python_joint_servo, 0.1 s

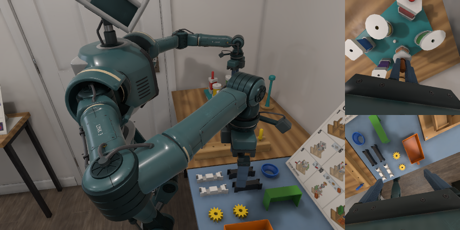R joints 95 65 -82 112 -84 100 -133, 413 -298 246, 0 0 -100, 0 -100 0, 110. L joints 83 63 -86 71 -94 87 -28, 507 477 137, -1 2 -100, 59 81 2, 13. Torso joints 408. Base. Camera 324 -721 660, -13 84 -53, 99 11 -7
right.servo_j([1.654, 1.138, -1.440, 1.952, -1.462, 1.744, -2.314])
right.gripper.move(0.110)
left.servo_j([1.446, 1.095, -1.506, 1.242, -1.632, 1.517, -0.482])
left.gripper.move(0.013)
torso.move(0.408)
base.move(0.000, 0.000, 0.000)

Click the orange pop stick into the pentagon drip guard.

right.servo_j([1.653, 1.130, -1.441, 1.947, -1.464, 1.745, -2.313])
left.servo_j([1.422, 1.088, -1.510, 1.227, -1.633, 1.489, -0.489])
left.gripper.move(0.000)
